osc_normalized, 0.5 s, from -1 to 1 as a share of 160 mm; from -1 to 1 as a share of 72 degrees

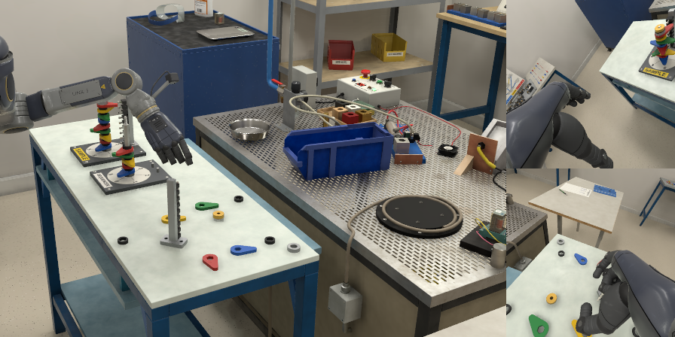R 270 -609 176, 18 -36 -92, -90 -44 0, 27, tips 16 17 106, 16 76 108, 6 43 74, -10 40 66, -22 39 60. L 492 -50 341, 0 0 -100, -100 0 0, 96, tips 15 12 123, 21 -106 124, 4 -106 125, -13 -107 122, -28 -104 102. Base. Camera -1335 -691 886, 91 -5 -41, -5 -100 2

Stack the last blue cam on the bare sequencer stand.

[-0.503, -0.505, -0.146, 0.002, -0.004, -0.236, 0.42, 0.000, 0.000, 0.000, 0.000, 0.000, 0.000, 0.000, 0.000, 0.000, 0.000, 0.000, 0.000, 0.000, 0.000, 0.000, 0.000, -0.003, 0.000, 0.000, 0.000, 0.000, -1.00, 0.000, 0.000, 0.000, 0.000, 0.000, 0.000, 0.000, 0.000, 0.000, 0.000, 0.000, 0.000, 0.000, 0.000, 0.000, 0.000, 0.000, 0.000]
